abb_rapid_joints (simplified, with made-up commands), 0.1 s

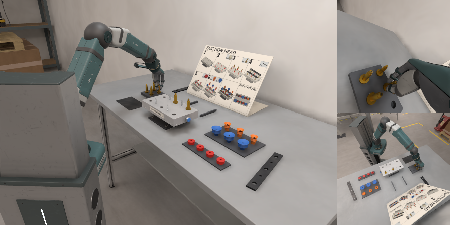R joints 25 32 86 25 0, 661 -266 51, 0 0 -100, 90 -43 0, 3, tips 15 37 125, 24 55 126, 6 56 126. Torso joints 480. Base. Camera -639 -385 511, 90 4 -43, 4 -100 -1
MoveAbsJ [25.2,32.1,85.6,25.3,0.2], v10, fine, tool0;
g_MoveTo 3.5;
Set_thumb [15.3,37.0,124.8];
Set_index [24.1,54.6,125.5];
Set_middle [6.0,56.4,125.8];
Set_torso [480.0];
Set_base [0.0,0.0,0.0];

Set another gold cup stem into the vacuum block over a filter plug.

g_MoveTo 0.0;
Set_thumb [15.3,46.0,121.8];
Set_index [23.5,52.5,124.1];
Set_middle [5.6,51.0,123.7];
Set_base [0.2,0.0,0.0];
